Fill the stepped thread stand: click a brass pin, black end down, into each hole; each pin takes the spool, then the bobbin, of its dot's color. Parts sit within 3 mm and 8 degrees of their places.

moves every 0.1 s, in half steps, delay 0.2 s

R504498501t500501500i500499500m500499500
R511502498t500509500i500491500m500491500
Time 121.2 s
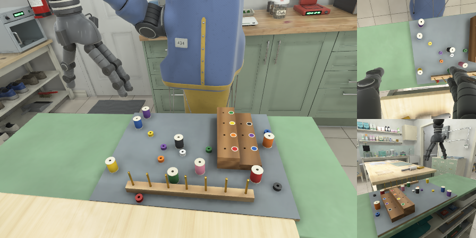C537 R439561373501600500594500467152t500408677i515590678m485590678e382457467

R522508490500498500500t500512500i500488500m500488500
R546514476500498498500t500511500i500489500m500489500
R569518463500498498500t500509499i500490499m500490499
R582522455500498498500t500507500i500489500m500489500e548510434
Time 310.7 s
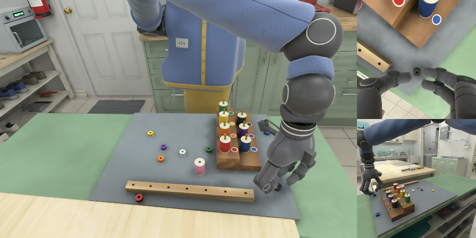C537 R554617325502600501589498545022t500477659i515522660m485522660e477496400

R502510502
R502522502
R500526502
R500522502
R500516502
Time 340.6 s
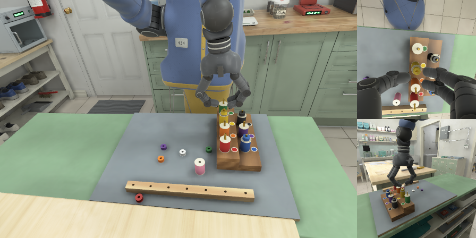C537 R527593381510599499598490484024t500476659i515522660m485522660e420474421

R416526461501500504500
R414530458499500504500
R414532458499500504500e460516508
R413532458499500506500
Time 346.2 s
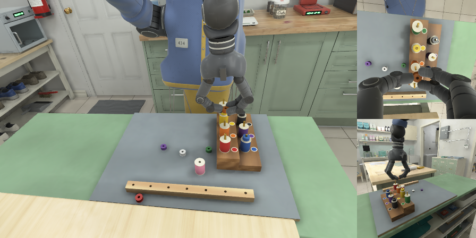C537 R527589366509600498598491484007t500483657i515513660m485513660e425474419

hold
hold
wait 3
R501510504
R501522506500500498500
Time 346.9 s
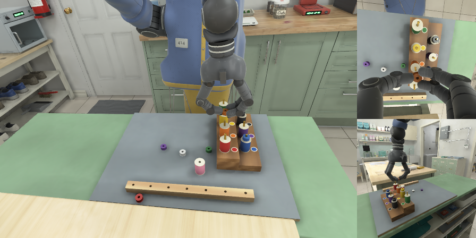C537 R527590366509600498598490484007t500483657i515513660m485513660e425474419

R503526505
R502522502
R504518501
R504514501
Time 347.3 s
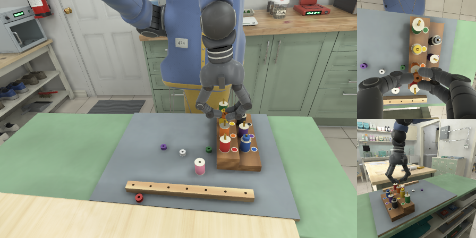C537 R527594367510599499598490484007t500483657i515513660m485513660e424478417

hold
hold
Rt500505499m500493497
hold
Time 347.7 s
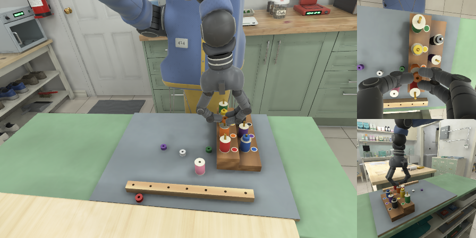C537 R527597367510599499598490484007t500483657i515513660m485513660e424479416

R502500500
R502510500
R502518502e504508493
R502516502
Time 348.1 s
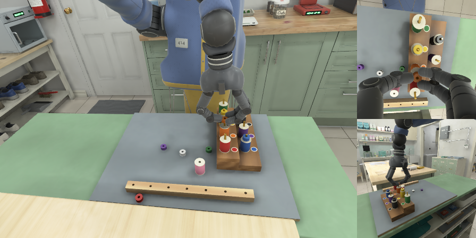C537 R527598367510599499598490484007t500483658i515513660m485512660e424480415

R504510501
hold
R502500502
R502500502
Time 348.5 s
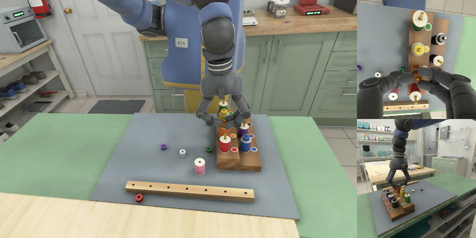C537 R527601367510599499598490484007t500483658i515513660m485512660e424481414

hold
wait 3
Rt500504499i500495498m500495497
Rt500502499i500498499m500498499
Rt500499500i500501500m500501500
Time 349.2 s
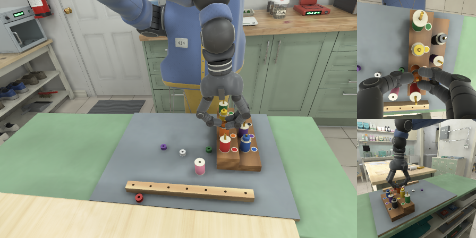C537 R527601367510599499598490484007t500483658i515513660m485512660e424481414

Rt500498500i500502500m500502500
Rt500496500i500503500m500503500
Rt500495501i500504500m500504500
Rt500492501i500509500m500509500
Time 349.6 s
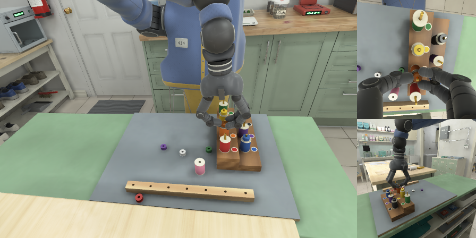C537 R527601367510599499598490484010t500482658i515514660m485514660e424481414

Rt500492502i500507500m500507500
Rt500493502
Rt500495502i500501500
Rt500502500
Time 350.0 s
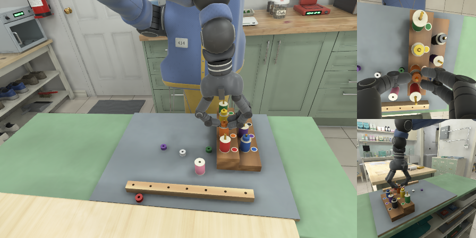C537 R527601367510599499598490484024t500475658i515522660m485522660e424481414

R502490500t500504499
R504478503
R504462503
R500452502
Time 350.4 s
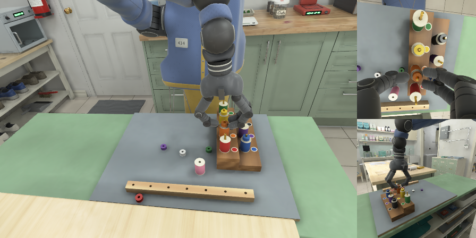C537 R527600367510599499598490484025t500475659i515522660m485522660e424480415

R490468500500500502500
R473494501502500502500e488494510
R447516502501500504500e467502512
R420526504e446508516
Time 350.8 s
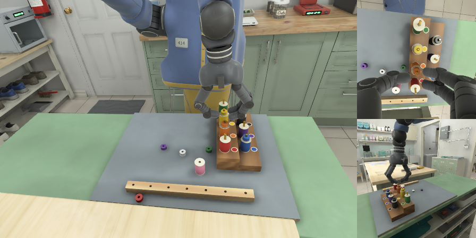C537 R525593367510600498598490484023t500476658i515522660m485522660e422476418

R407532508501500504500
R401534507501500504500
R401538505499500504500e434518522
R401538507501500506500e440516523
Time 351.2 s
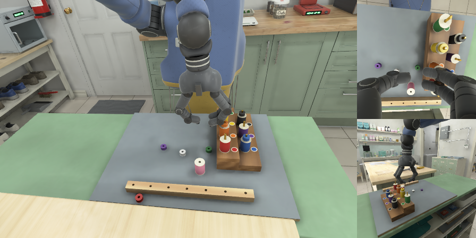C537 R506599368507600499598493484023t500476658i515522660m485522660e408479423

R407538506501500506500e445518520
R418538504501500506500e452520517
R440536504e466520507
R465534503499500504500e482520498
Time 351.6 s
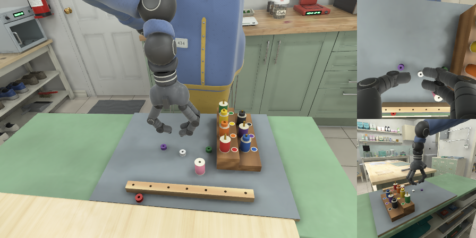C537 R485608369504600500599496484023t500476658i515522660m485522660e396482428

R485528501e493516493
R498522502
R502510502
R502504502
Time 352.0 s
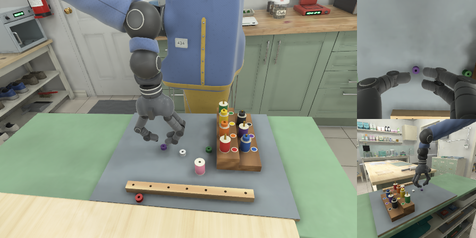C537 R477616370503600500599497484023t500476658i515522660m485522660e393485427

hold
R504500501
hold
hold
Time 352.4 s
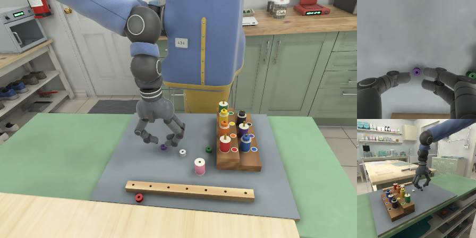C537 R477617370502600499599498484023t500476658i515522660m485522660e393486427

hold
R502508502
R502520502
R502524500
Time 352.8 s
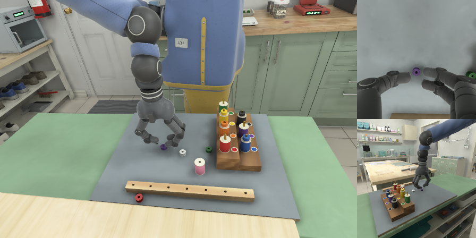C537 R477618370502600499599498484023t500476658i515522660m485522660e393487426

R502520500
R504516503
R502510502
R502504500
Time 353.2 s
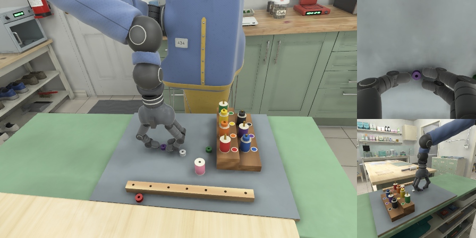C537 R477623370502600500599498484023t500476658i515522660m485522660e393490424

hold
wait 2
Rt500504500i500495500m500495500
hold
Ri500495500m500495500
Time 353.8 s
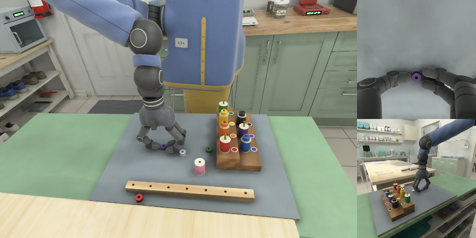C537 R477624370502600499599498484022t500477658i515521660m485522660e393491424

Rt500503500i500495500m500494500
Rt500503500i500495500m500495500
Rt500503500i500495500m500495500
Rt500504500i500495500m500494500
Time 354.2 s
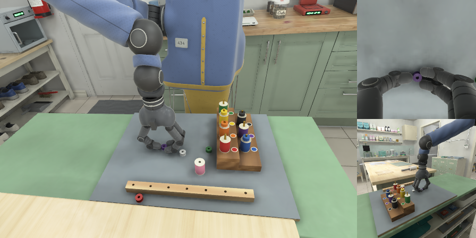C537 R477624370502600499599498484011t500481658i515515660m485515660e393491424

Rt500499500i500499500m500499500
Rt500502498i500498498m500498498
Rt500505497i500496497m500496497
Rt500507496i500495496m500495496
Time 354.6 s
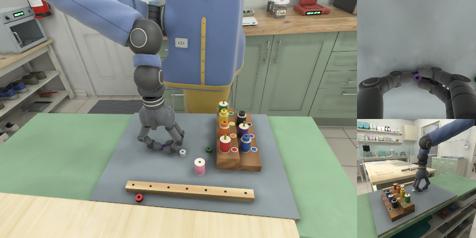C537 R477624370502600499599498484009t500481659i515513661m485513661e393490424

Ri500495497m500495497
R502496502t500506497i500494497m500494497
R502494502t500506498
R502488500
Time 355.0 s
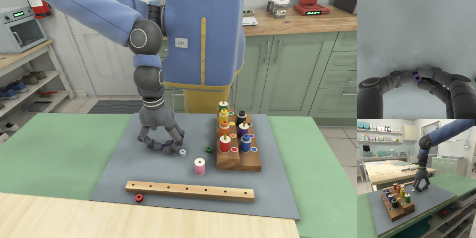C537 R477624370502600499599498484007t500483657i515513660m485512660e393491424

R502482500
R510472502e507484505
R522462502e513478505
R544456503500500498500e523480498
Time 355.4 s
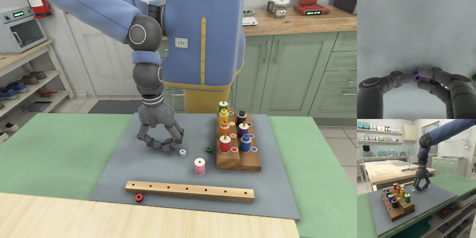C537 R478621370502600499599498484007t500483657i515513660m485513660e393488425

R569450502e538480491
R585448503500500498500e550478485
R593446504e554478484
R595446505500500498500e556478485
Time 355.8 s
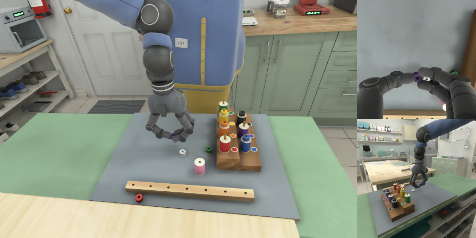C537 R491610370504600499599496484007t500483657i515513660m485513660e402482424

R595448505501500496500e558480485
R595450505e558482485
R595454505499500496500e558486483
R595462505e558490483
